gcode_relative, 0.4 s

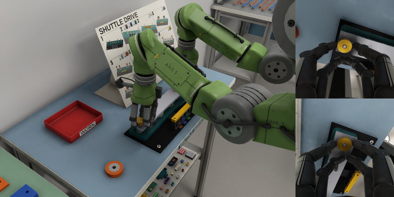R 465 -169 950, 0 0 -100, -94 -35 0, 30, tips 18 -23 147, 18 23 147, -18 10 146, -18 -7 147. L 455 89 951, 0 0 -100, 26 -96 0, 29, tips 19 22 146, 18 -23 147, -18 -7 147, -18 8 147. Base. Camera 75 637 1530, 45 -67 -59, -82 -57 2

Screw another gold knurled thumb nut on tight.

T1 G91 G1 X0.0 Y0.0 Z0.0 A0.0 B0.0 C0.0 S19.2
T1 M100 (thumb) 0.0 7.6 -2.5
T1 M100 (index) 0.0 -11.0 -3.4
T1 M100 (middle) 0.0 -9.6 -4.5
T1 M100 (ring) 0.0 9.9 -5.5
T2 G91 G1 X0.0 Y0.0 Z0.0 A0.0 B0.0 C0.0 S7.8
T2 M100 (thumb) 0.0 -34.6 -17.5
T2 M100 (index) 0.0 45.8 -28.0
T2 M100 (middle) 0.0 41.3 -35.5
T2 M100 (ring) 0.0 -40.0 -33.8
